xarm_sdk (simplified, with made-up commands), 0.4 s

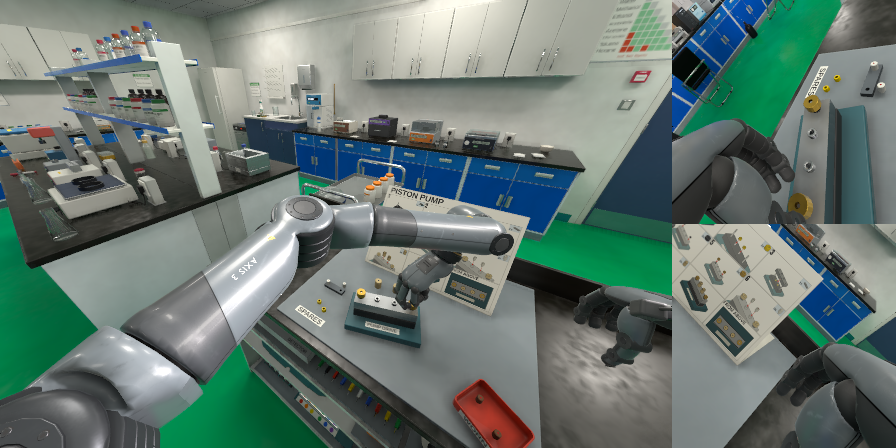R 515 -281 225, 0 0 -100, 100 0 0, 57, tips 17 10 124, 27 83 125, 6 84 125, -16 84 121. L 567 12 131, 7 -9 -99, 71 -70 11, 29, tips 16 -24 124, 26 -70 125, 6 -70 124, -13 -40 66. Base. Camera 133 36 583, 78 34 -52, 40 -92 0
right.set_servo_cartesian([514.8, -281.3, 224.6, -180.0, 0.0, 90.0])
right.set_gripper_position(507)
right.move_thumb(16.9, 9.8, 123.7)
right.move_index(26.9, 83.4, 124.6)
right.move_middle(5.6, 83.8, 124.6)
right.move_ring(-15.9, 83.9, 121.1)
left.set_servo_cartesian([566.9, 11.9, 130.5, 173.5, 1.0, 45.2])
left.set_gripper_position(261)
left.move_thumb(16.2, -24.0, 123.9)
left.move_index(25.6, -70.2, 124.7)
left.move_middle(5.6, -69.7, 124.4)
left.move_ring(-13.1, -39.9, 66.4)
base.move(0.0, 0.0, 0.0)

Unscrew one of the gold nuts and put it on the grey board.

right.set_servo_cartesian([514.9, -281.2, 224.7, -180.0, 0.0, 90.0])
right.move_thumb(17.0, 9.6, 123.7)
right.move_index(27.0, 83.7, 124.6)
right.move_middle(5.6, 83.4, 124.6)
right.move_ring(-16.0, 83.5, 121.1)
left.set_servo_cartesian([568.3, 11.9, 128.4, 173.8, 0.2, 44.6])
left.set_gripper_position(258)
left.move_thumb(16.3, -23.9, 123.9)
left.move_index(26.1, -70.2, 124.7)
left.move_ring(-13.2, -39.9, 66.3)
base.move(0.1, 0.0, 0.0)
